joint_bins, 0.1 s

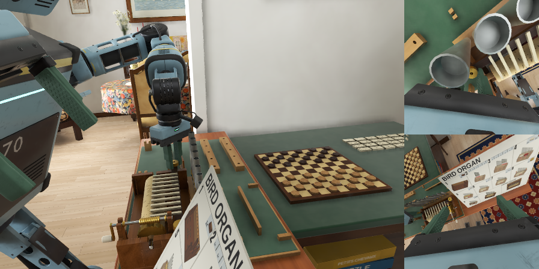R joints 131 73 -65 134 -82 95 -118, 402 -294 365, 49 11 -87, 3 -99 -11, 110. L joints 136 37 -121 121 -86 66 43, 415 157 113, 0 0 -100, -59 -81 0, 24. Torso joints 411. Base. Camera 561 -511 453, -8 93 -36, 100 7 -5

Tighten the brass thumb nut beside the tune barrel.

128 128 128 128 128 128 128 255 130 127 126 129 129 126 92 45 128 128 128 128
